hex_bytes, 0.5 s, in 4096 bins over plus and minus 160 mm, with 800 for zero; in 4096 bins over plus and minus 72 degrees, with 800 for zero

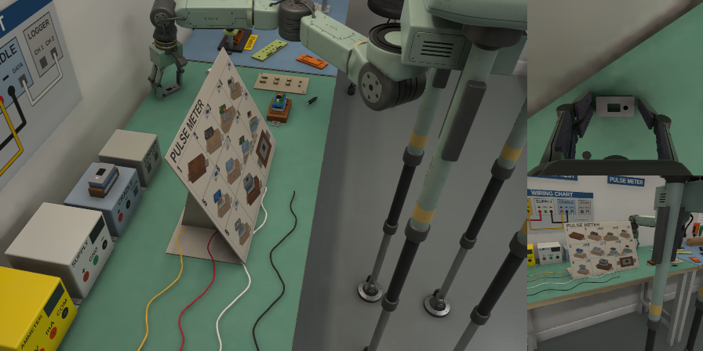R -292 769 1247, -10 99 10, 70 0 71, 74. Base. Camera 1550, 1 68 73, 100 -1 0

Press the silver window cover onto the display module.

7F38048078058067F99BB800800800
